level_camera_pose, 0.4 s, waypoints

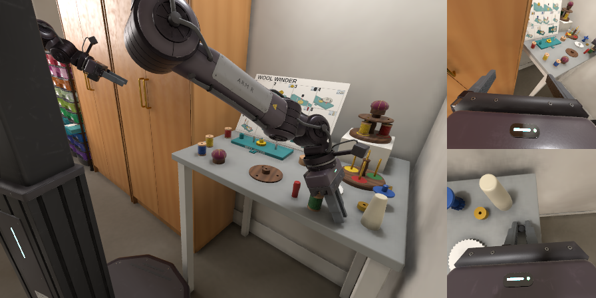R 286 330 398, 40 86 -33, -63 0 -77, 15. L -400 120 898, 84 49 22, 30 -8 -95, 110. Base. Camera 347, 2 40 92, 100 -5 0
R572582350540586467437500423015 L400530474584549522530492405110 B500500500

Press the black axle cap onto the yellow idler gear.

R572582350540586467437500423000
